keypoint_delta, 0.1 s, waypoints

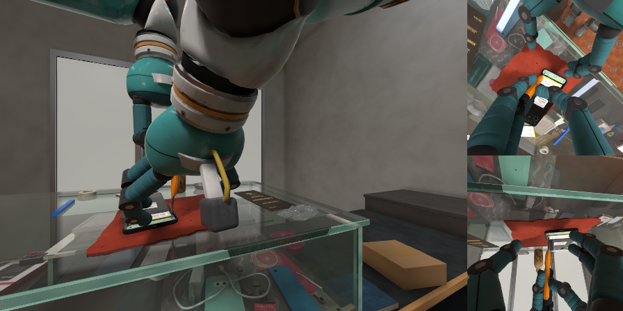R -71 67 218, -35 69 63, -87 0 -49, 75, tips 0 -46 146, 12 46 146, -12 45 146. L -106 10 248, 5 100 8, -54 10 -84, 0, tips 0 -7 137, 12 -21 155, -12 -16 156. Base. Head -22 0. Camera 113, 0 0 100, 100 0 0

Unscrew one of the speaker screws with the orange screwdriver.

R500500500496500498504501502t500500500i500499500m500500500 L499504499501501499501501499t500498499i499503500m500502500 B500500500 E500497
